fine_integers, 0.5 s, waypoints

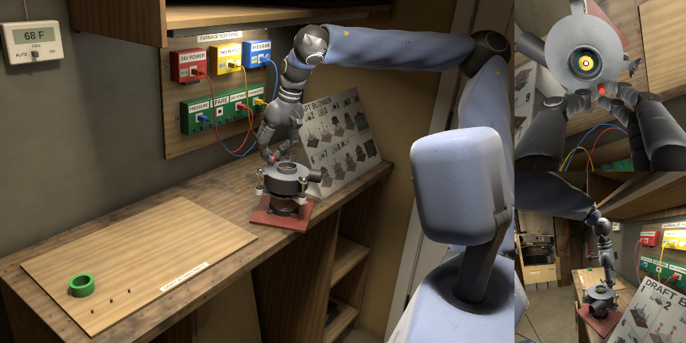R 678 -334 172, 22 0 -98, 45 89 10, 2, tips 0 -13 176, 15 15 178, -15 7 176. Base. Camera -30 583 654, 58 -70 -42, -76 -65 4
67806,-33410,17184,7003,28440,824,160,0,-1301,17629,1517,1530,17794,-1517,687,17621,0,0,0

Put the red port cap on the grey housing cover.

67836,-33437,16616,7007,28448,837,0,0,-868,17422,1517,986,17584,-1517,686,17596,-3,5,-2
